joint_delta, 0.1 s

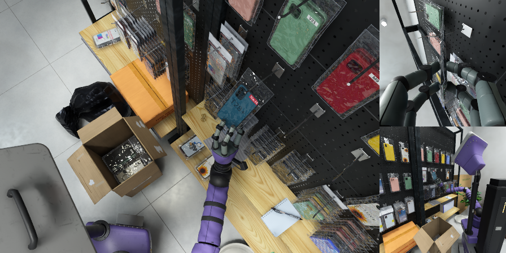R joints -7 55 73 86 -57 -66 147, 423 546 949, 0 59 81, 64 63 -45, 6, tips 19 -10 146, 18 12 145, -18 10 146, -18 -11 146. Torso joints 38. Camera 330 261 1801, -3 29 -95, 99 12 0

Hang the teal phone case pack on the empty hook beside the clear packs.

R500500500500500500500501t500500500i500501500m500502500r500499500
